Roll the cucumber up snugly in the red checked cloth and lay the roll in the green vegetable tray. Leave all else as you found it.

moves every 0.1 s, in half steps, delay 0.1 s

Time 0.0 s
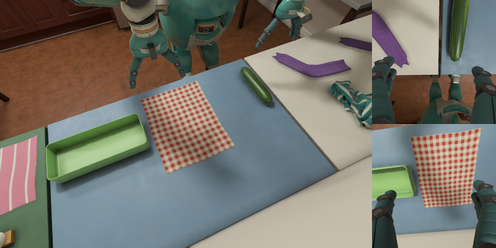C560 R470597343500600500595500531126t500425646i512574647m488574647e419560394 L575612398500600500405500469126t500575645i512426647m488426647e632567445

hold
B500499500
B500497501
B500493503
B500489505
B500485506
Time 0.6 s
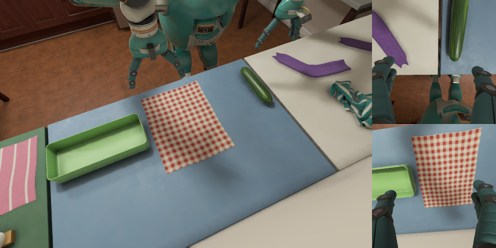C560 R469597343500600500595500532126t500425646i512574647m488574647e418560392 L573612398500600500405499468126t500575645i512426647m488426647e630567445

B500482507
B500479508
B501477509
B501474510
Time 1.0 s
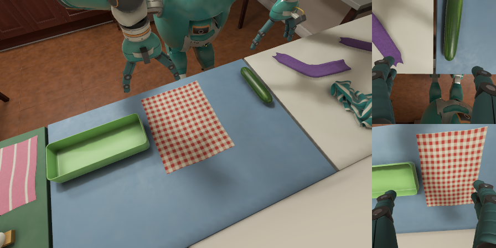C560 R465597339500600500594500534126t500425646i512574647m488574647e412560387 L568612397500600500406500466126t500575645i512426647m488426647e623567445

B500471512
B500468513
B501466514
B501464514
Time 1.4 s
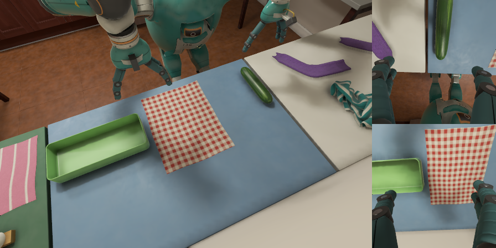C560 R458597333500600500593500537126t500425646i512574647m488574647e403560379 L559612395500600499407499463126t500575645i512426647m488426647e612567445

B501463514
B500462515
B500461516
B501461516
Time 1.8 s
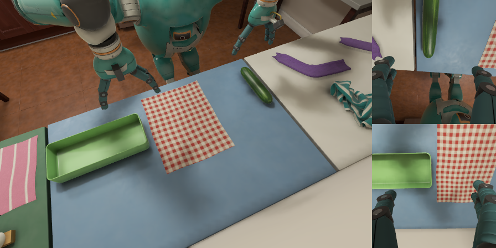C560 R450597326500600500591500541126t500425646i512574647m488574647e393560369 L549612392500600500409500459126t500575645i512426647m488426647e599567444

B501461515
B501461515
B501461516
B501462515
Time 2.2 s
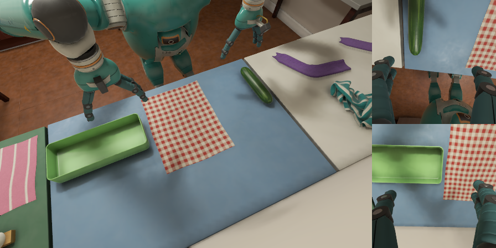C560 R442597317500600500589500546126t500425646i512574647m488574647e384560358 L537612388500600500411500455126t500575645i512426647m488426647e585567442

B500463515
B500465514
B501467513
B501469512
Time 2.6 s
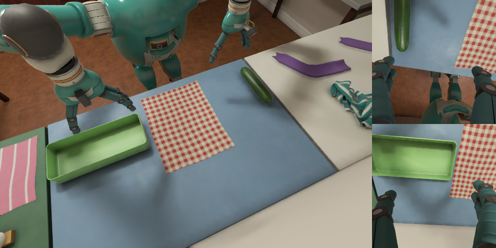C560 R435597309500600500587500549126t500425646i512574647m488574647e375560348 L527612384500600499413500451126t500575645i512426647m488426647e573567441

B500471512
B500474511
B500477509
B500480508
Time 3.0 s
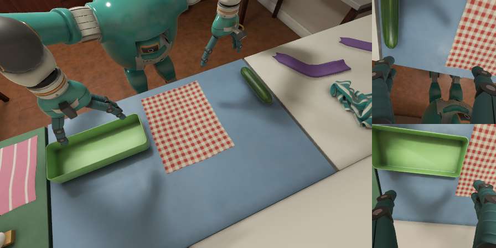C560 R430597303500600500585500552126t500425646i512574647m488574647e369560340 L519612380500600500415500448126t500575645i512426647m488426647e564567439

B500482507
B501486506
B500490504
B500493502
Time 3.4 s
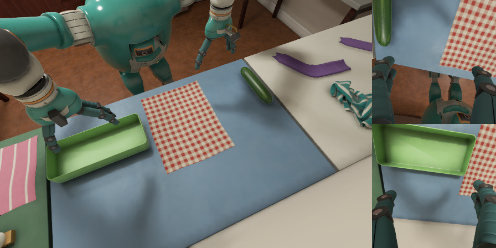C560 R427597299500600500584500554126t500425646i512574647m488574647e366560335 L515612378500600500416500446126t500575645i512426647m488426647e559567438

hold
hold
hold
hold
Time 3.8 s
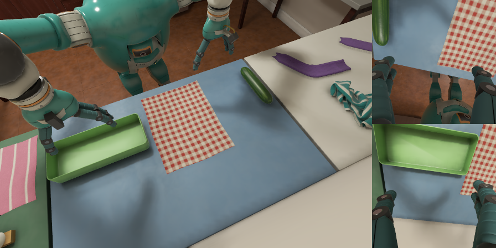C560 R427597298500600500584500554126t500425646i512574647m488574647e365560335 L514612378500600500416500446126t500575645i512426647m488426647e558567437

hold
R503506511500492500500t500501500i500499500m500499500 L519506499500502500500t500498500i500502500m500502500
R510512523500484500500t500510500i500490500m500490500 L544512499500504500500t500490500i500510500m500510500
R517518538500476500500t500512500i500488500m500488500 L572520501500504500500t500488500i500512500m500512500
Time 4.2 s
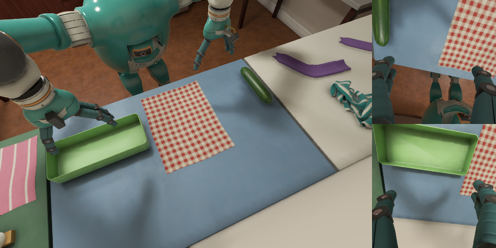C560 R427598300500600500582500557126t500426646i512573647m488573647e365560335 L517612378500600500415500447126t500574646i512428647m488428647e559568439

R522524549500470500500t500511499i500489499m500489499 L591526502500506500500t500489500i500511500m500511500
R522528556500464500500t500508499i500490499m500490499 L599530500500508500500t500492500i500511500m500511500
R522528558500462500500t500506500i500489500m500489500e497512495 L604532499500510500500t500494500i500504500m500504500
R524528558498462499500t500506500i500488500m500488500 L606532500501508498500t500495500i500504500m500504500
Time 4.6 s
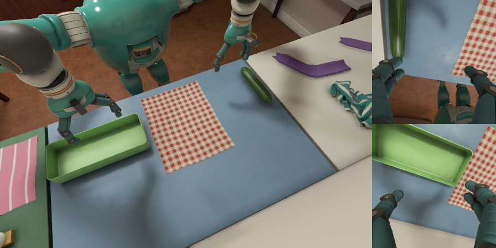C560 R432603310500600499566501575099t500440645i512557646m488557646e363562334 L536618377499600499413499451100t500560646i512443647m488443647e564574447

R524530558500462500500t500506500i500488500m500488500 L603534501501508498500t500499500i500500499m500500499e510518523
R524528558500464500500t500507500i500488500m500488500 L593540500500508500500t500499501i500507500m500507500e508516517
R524528558500464500500t500508500i500489500m500489500 L579548499500508500500t500501500i500502500m500502500e507518512
R524528558500462500500t500509500i500495500m500495500 L552550500501506498500t500498499i500502500m500502500
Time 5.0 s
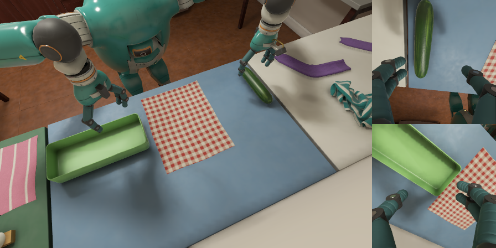C560 R437609323500600498543502590077t500448646i512542647m488542647e365562334 L558626377499600500410499457093t500557646i512447647m488447647e566578451

R524528558500462500500t500509500i500496500m500496500 L525544500501504498500t500488500i500509501m500509501
R524528558500462500500t500509500 L506526500t500498499i500499500m500499500
R524528558500462500500t500499500i500497500m500497500 Li500498500m500498500
R524528558500464500500t500508499i500491499m500491499
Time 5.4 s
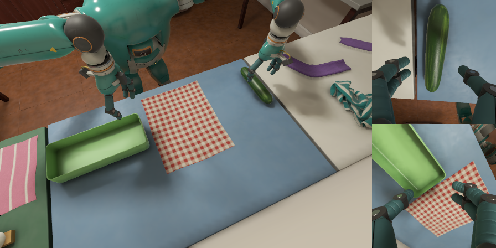C560 R443616335500600497516503599062t500459646i512538647m488538647e369562332 L563634377500600500409500459085t500552646i512450647m488450647e566580451

R524528558500464500500t500503500i500498500m500498500 L500500500t500501500
R524528558500462500500t500511499i500495499m500495499e535492495
R524528558500462500500t500501500i500504500m500504500e538490496
R522526556500464500500t500499500
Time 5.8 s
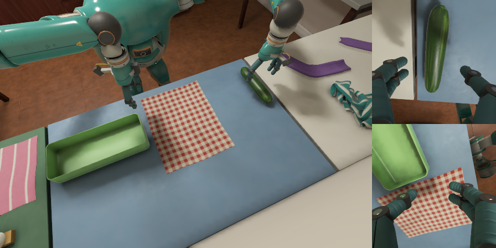C560 R448622348501600497488503599050t500465645i512532646m488532646e377561331 L563634377500600500409500459089t500554645i512447647m488447647e566580451

R521526551500468500500
R516520540500476500500
R511514528500482500500
R505506514
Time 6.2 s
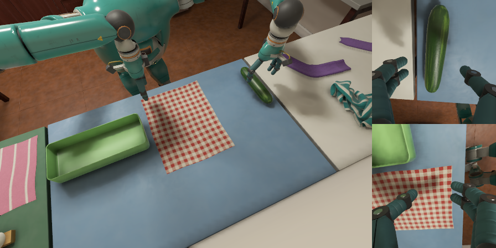C560 R452626358501600496467504594057t500463645i512536646m488536646e384561330 L563634377500600500409500459089t500554646i512447647m488447647e566580451

R501502504
hold
hold
L498518499498504499500t500495500i500503500m500503500
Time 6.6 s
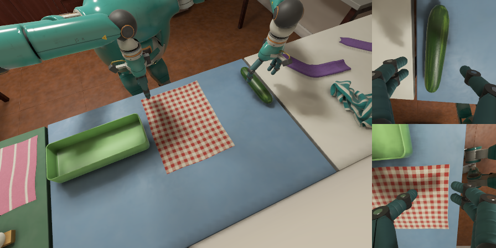C560 R452627359501600496465504593057t500463645i512536646m488536646e385561329 L563634377500600500409500459089t500554646i512447647m488447647e566580451

L499538498498506499500t500487500i500511500m500511500
L499554498500506500500i500511500m500511500
L501558498i500511500m500511500
L501548498t500496500i500512500m500512500
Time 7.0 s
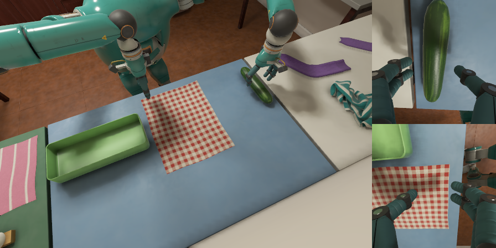C560 R453627359501600497465504594057t500463645i512536646m488536646e385561329 L562644376500600500407500463067t500542646i512458647m488458647e567584451

L500534500t500497500i500512500m500512500
L500518500t500493500i500512500m500512500
Lt500488500i500512500m500512500
Lt500488500i500506500m500506500
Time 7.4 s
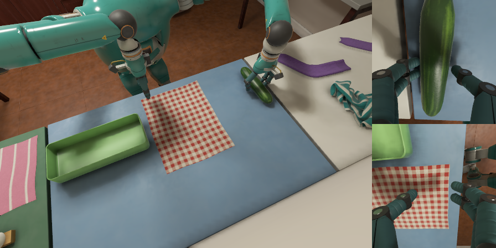C560 R453627359501600496465504594057t500463645i512536646m488536646e385561329 L563648376500600500407500463046t500535646i512472647m488472647e568586451

Lt500495500i500502499m500502499
Lt500498499i500504499m500504499
Lt500495498i500507498m500507498
Lt500493498i500508498m500509498
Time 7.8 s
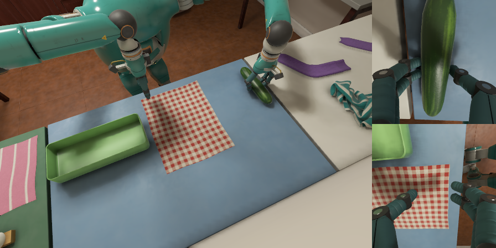C560 R453627359501600496465504594057t500463645i512536646m488536646e385561329 L562648376500600500407500463043t500533646i512473647m488473647e568586451

Lt500492498m500507498
Lt500491498i500508498m500508498
hold
Lt500491498
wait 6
L498478499500496500500
L494460498500490500500
L480454488498480499500
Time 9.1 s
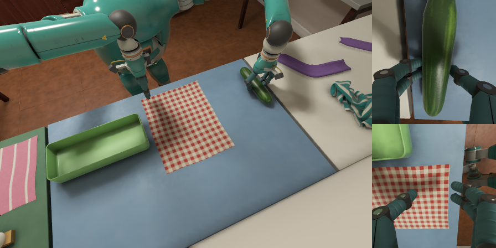C560 R453627359501600497465504594057t500463645i512536646m488536646e385561329 L562646376500600500408500461042t500533645i512474646m488474647e567584451

L462462479500472500500
L446476469500468500500
L439492467500466500500e488490460
L435498464500464500500e485488455
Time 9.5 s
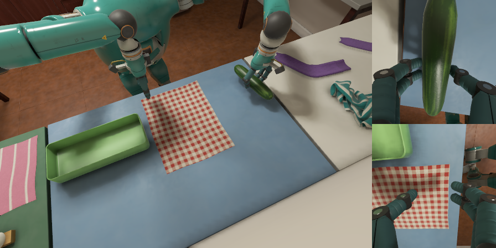C560 R453627359501600496465504594057t500463645i512536646m488536646e385561329 L554640371500600500418500443042t500533645i512474646m488474647e565582444

L433498463500464500500
L435496464500464500500
L435498466500464500500
L435498464500464500500
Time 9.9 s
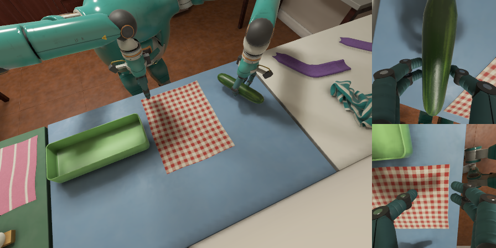C560 R453627359501600496465504594057t500463645i512536646m488536646e385561329 L539639364500600500436500423042t500533645i512474646m488474647e562581434

L435498464500464500500
L435498466499464502500
L435498466498464501500
L435498464498464499500
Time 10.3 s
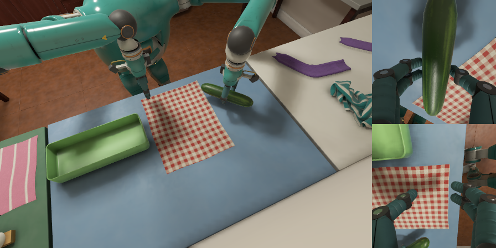C560 R453627359501600496465504594057t500463645i512536646m488536646e385561329 L525640357500600500459500409042t500533645i512474646m488474647e556581423

L435498464500464500500e462488448
L435496466500464500500
L435496466500464500500
L437498466500464500500
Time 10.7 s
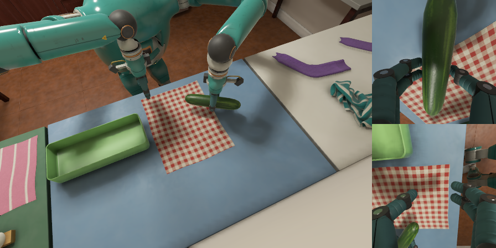C560 R452627359501600496465504594057t500463645i512536646m488536646e385561329 L511639349500600500485500401042t500533645i512474646m488474647e547579413

L437498464498464499500
L435498464498464499500
L435498466500466500500
L439502467500466500500
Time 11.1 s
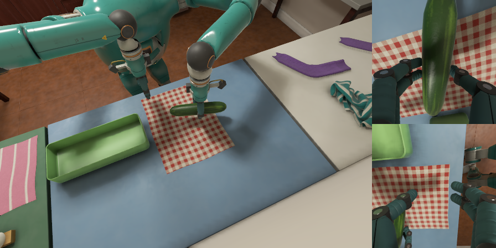C560 R453627359501600496465504594057t500463645i512536646m488536646e385561329 L497639342500600500512500401042t500533645i512474646m488474647e537579403

L444508470498468499500
L460524479498474501500
L480536490499480502500
L495534497500490500500
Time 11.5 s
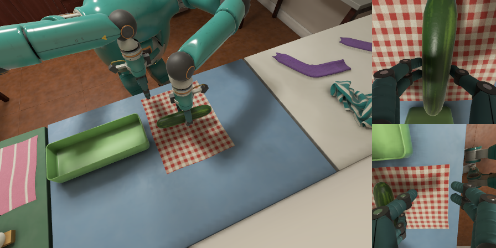C560 R452627359501600496465504594057t500463645i512536646m488536646e385561330 L487643336500600500533500406042t500533645i512474646m488474647e530581397

L499524498
L500514500500500500500
hold
hold
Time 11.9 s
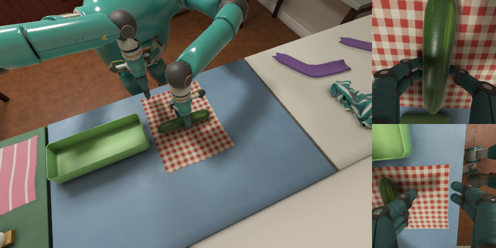C560 R452627359501600496465504594057t500463645i512536646m488536646e385561329 L486647336500600500536500407041t500533645i512474646m488474647e530583397

hold
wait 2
Lt500492498i500505499m500506499
L500498500t500497500i500502500m500502500
R504508499 L500486500t500501500i500499500m500499500
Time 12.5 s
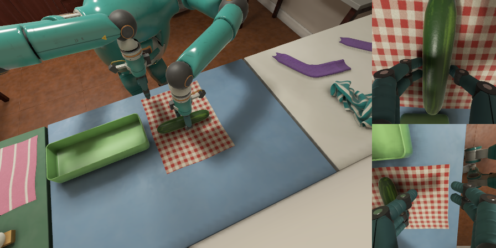C560 R452627359501600497465504594057t500463645i512536646m488536646e385561329 L486647336500600500536500407042t500533645i512474646m488474647e530583397

R506518500500498500500 L498470499t500502500i500498500m500498500
R508522500 L498450499t500503500i500497500m500497500
R508524500 L500438506t500504500i500496500m500496500
R508524500 L506442533t500504500i500491500m500491500e518462524
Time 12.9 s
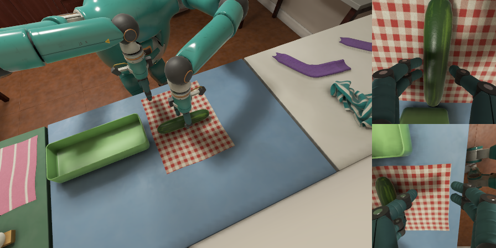C560 R454631359501600497464504593057t500463645i512536646m488536646e387563328 L486640336500600500536500407047t500536646i512472647m488471647e530578398

R508524500e511504499 L512458561498500499500t500502500e543462541
R508524500e511504499 L518478586e560470555
R508524500e513506497 L522498601499500498500
R506524500 L522518603499500498500
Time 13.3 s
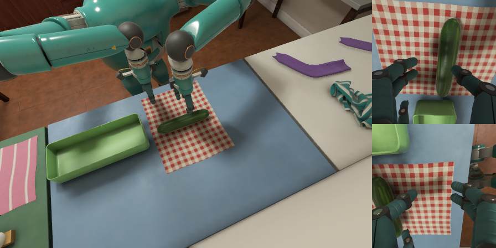C560 R456636359501600497464504593057t500463645i512536646m488536646e390564328 L489632351501600498536498407058t500538646i512464647m488464647e541571409

R506524500 L519536598498500499500
R504524499 L515552583
R504524499 L512558563
R504526501 L507552535
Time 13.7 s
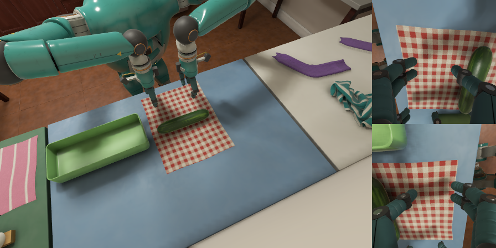C560 R457641359501600496464504593057t500463645i512536646m488536646e392566327 L493641370501600496536496407058t500538646i512463647m488463647e551574419

R502526501 L503540513
R501524498 L499522502501500498500
R501522498 L498508499
R500514500
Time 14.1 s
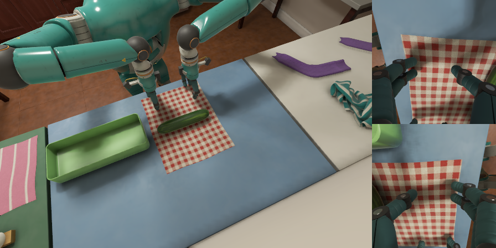C560 R457646358501600497464504593057t500463645i512536646m488536646e394569326 L494648373502600497536497407058t500538646i512463647m488463647e552577419

hold
hold
hold
R500502500 L500502500
R500506500 L500506500
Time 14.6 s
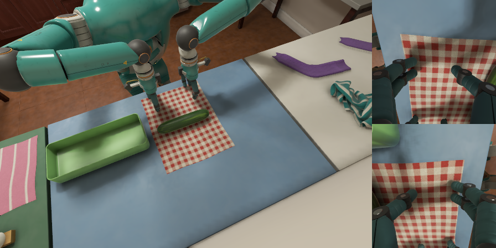C560 R457648358501600496464504593057t500463645i512536646m488536646e394570326 L494648373502600497536496407058t500538646i512463647m488463647e552577419

R500510500 L500510500
R500510500 L500512500
R500508500 L500510500
R500506500 L500506500
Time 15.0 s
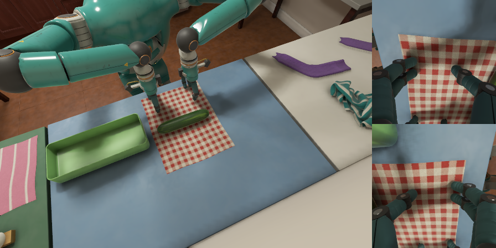C560 R457649359501600497464504593056t500463645i512536646m488536646e394571325 L494650373502600497535497407058t500538646i512464647m488463647e552578419

Ri500501501m500501501
R500504500500500500500
R501504498i500502501m500502501 L502504499i500499500
R502504492i500502501m500502501 L503504495
R503502488 L505504491
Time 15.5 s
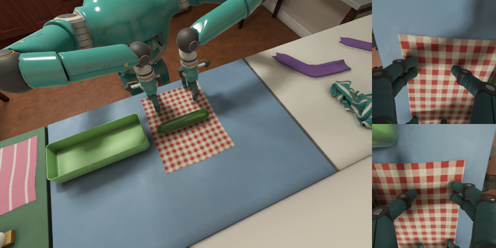C560 R457649358501600497464503593057t500463645i512536646m488536646e394571325 L494650373501600497535497407058t500538646i512463647m488463646e552578419

R505502489i500501501m500501501 L505502489
R505504489 L506502487
R505504489 L503504488
R503504488i500499500m500499500 L503504490m500501500
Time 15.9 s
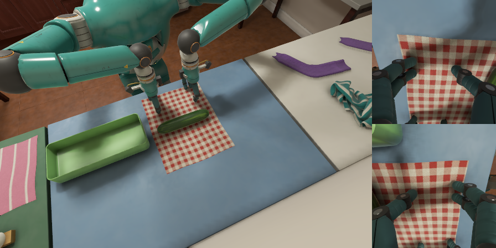C560 R458649356501600497464503593059t500463645i512539647m488539647e394571325 L495650371501600497536497407059t500538646i512463647m488462647e552579418

Ri500498500
Rm500498500 Lm500502500
Ri500498500
Li500501500
R501502498t500505500i500495499m500495499 Lt500495500i500505500m500505500
L501502498
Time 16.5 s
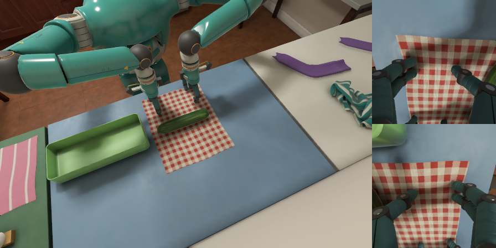C560 R459649355501600497464503593058t500463645i512538647m488538647e394571325 L495650370501600497536497407059t500538646i512463647m488463646e552579418

R501502496t500505500i500495500m500495500 L501502496t500495500i500505500m500505500
Rt500505500i500495500m500495500 L501502496t500495500i500505500m500505500
R501502496t500505500m500495500 L501502496t500495500i500505500m500505500
Rt500505500i500495500m500495500 Lt500495500i500505500
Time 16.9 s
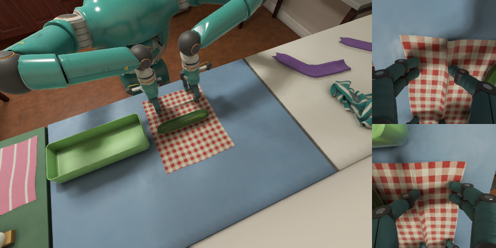C560 R459649355501600497464503593046t500469645i512532646m488532646e394571325 L495650369502600497535497407046t500532646i512468647m488468646e551579417

Rt500505500i500496500m500495500 L501502496t500495500i500505500m500504500
R501502496t500505500i500496500m500496500 Lt500494500i500505500m500504500
Rt500505500i500496500m500496500 Lt500495500i500505500m500504500
Rt500505500i500496500m500496500 L501502496t500495500i500505500m500504500
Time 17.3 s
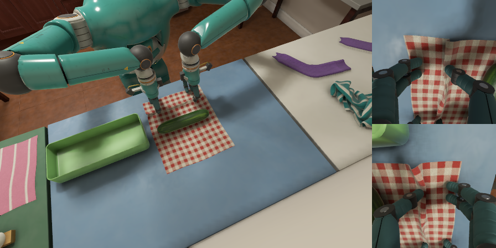C560 R459649354501600497464503593035t500475645i512527646m488527646e394572325 L495650369502600497535497407035t500525646i512474646m488472646e551579417

R502502499t500505500i500496500m500496500 Lt500495500i500505500m500504501
R503502497t500505500i500496500m500496500 Lt500495500i500505500m500504501
Rt500505500i500496500m500496500 L503502497t500495500i500505500m500504500
R501502498t500505500i500496500m500496500 Lt500494500i500505500m500505500
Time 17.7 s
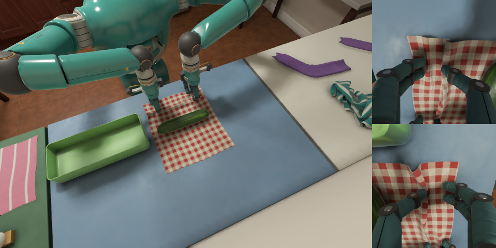C560 R459649354501600497464503593024t500481645i512523646m488522646e394572325 L495650368502600497535497407024t500520646i512480646m488477647e551579417

R501502496t500505500i500496500m500496500 L501502496t500494500i500505500m500505500
Rt500505500i500496501m500496501 Lt500494499i500505500
Rt500505500 L501502498t500494499i500505500m500504500
R501502498t500505500i500496500m500496500 L501502498t500494500i500505500m500504500
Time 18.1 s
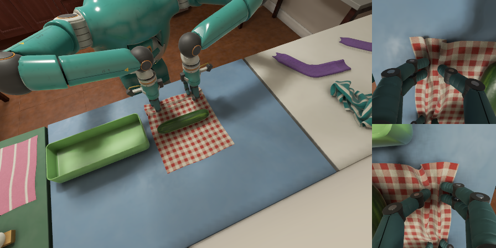C560 R459649354501600497464503593014t500487645i512518646m488518646e394572325 L495650368502600497535497407012t500513646i512485647m488482646e551579417

R501502496t500505500i500495500m500495500 L501502496i500505500m500504500
R501502496t500505500i500495500m500495500 Lt500495500i500505500m500504500
Rt500505500i500496500m500496500 L501502498t500494500i500505500m500504501
R502502499t500506500i500495500m500495500 L501502498t500494500i500505500m500504501
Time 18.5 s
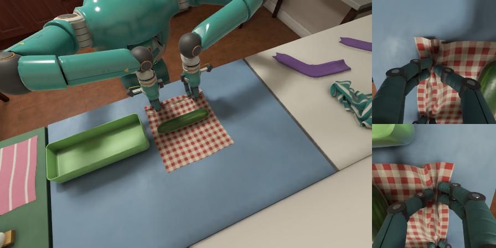C560 R460649353501600497464503593004t500492646i512513646m488513646e393572325 L496650367502600497536496407002t500508646i512491647m488487646e551579417

Rt500506499i500495500m500495500 Lt500494499i500505500m500504500
Rt500505499i500495500m500495500 Lt500498499i500506500m500506500
Rt500502499i500495500m500494500 Li500502499m500506500
Ri500494500 Lm500506500
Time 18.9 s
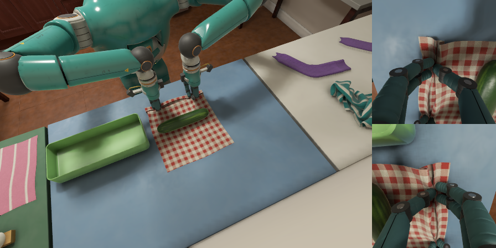C560 R460649353501600497464504593000t500495647i512510647m488510647e394572325 L496650367502600497536496407000t500507647i512493648m488491647e551579417

Ri500493499m500493499 Lm500507499
Ri500493499m500493499 Li500502499m500507499
Ri500493499m500493499 Lt500491496i500507497m500506497
Rt500511495i500492497m500492497 L502506499t500482491i500513494m500512494
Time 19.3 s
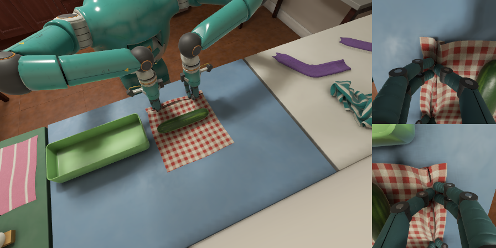C560 R460649353501600497464503593000t500492647i512506648m488506648e394572325 L495650367502600497535496407000t500508647i512492647m488494648e551579417

Rt500521490i500486493m500486493 Lt500474485i500520490m500518490
Rt500528484i500480489m500480489 Lt500474485m500519490
R499504498
Rm500482490 Li500519491
hold
L502502501
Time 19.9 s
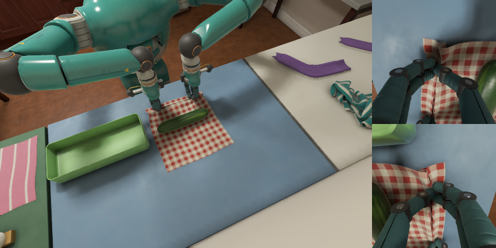C560 R460649353502600497464504593000t500494647i512505647m488504647e394572325 L495650367501600497535496407000t500507646i512494647m488495647e551579417

R501496496504498501500 L503496497504498501500
R503488490505496503500 L505488489507494504500
R508480479505498503500 L510478478
R512474470 L515474469
